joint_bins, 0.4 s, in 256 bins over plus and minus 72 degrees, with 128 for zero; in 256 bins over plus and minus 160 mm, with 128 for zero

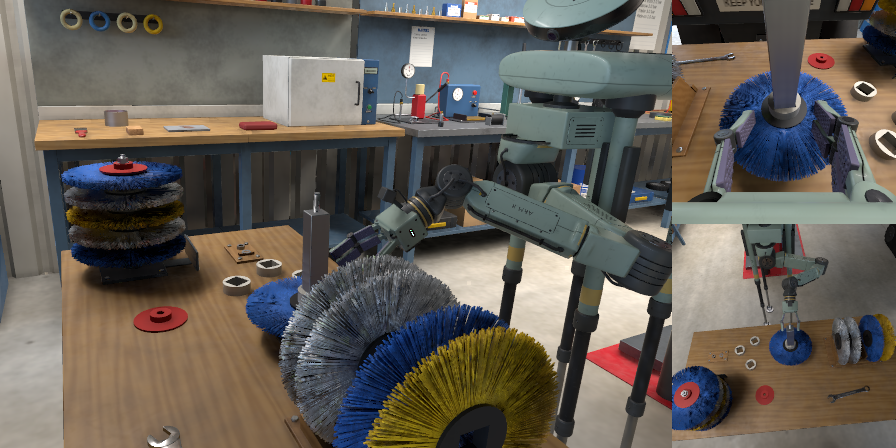R joints -94 79 78 136 128 64 -46, 724 167 134, 83 3 -55, 4 -100 0, 73. Torso joints 571. Base. Camera 1053 1009 502, -32 -90 -31, -95 32 4

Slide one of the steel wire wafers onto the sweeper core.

126 128 127 128 126 127 130 155 128 128 128 128
